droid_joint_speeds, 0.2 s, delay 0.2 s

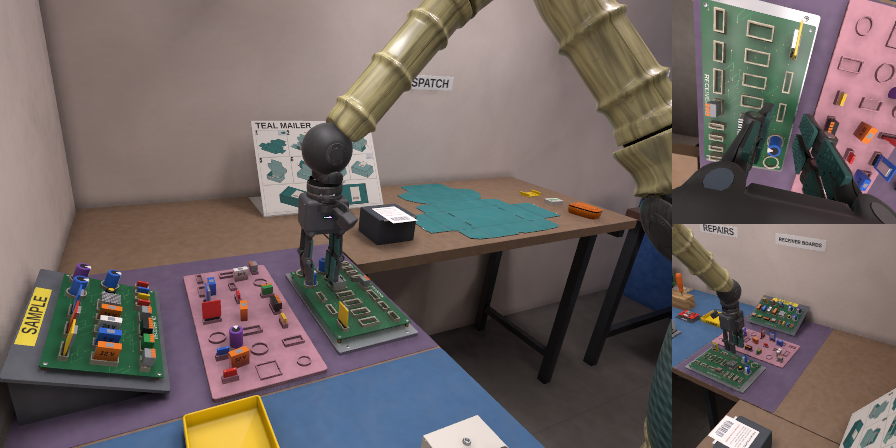R joints 150 25 5 116 -39 -41 -86, 653 -333 76, 0 -1 -100, 94 33 0, 35. Torso joints 541. Base. Camera 651 369 448, -3 -93 -37, -100 1 6

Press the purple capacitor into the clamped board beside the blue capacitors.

[-0.27, -0.28, 0.21, -0.36, 0.28, -0.07, 0.36, 0.68, 0.000, 0.000, 0.000, 0.00]
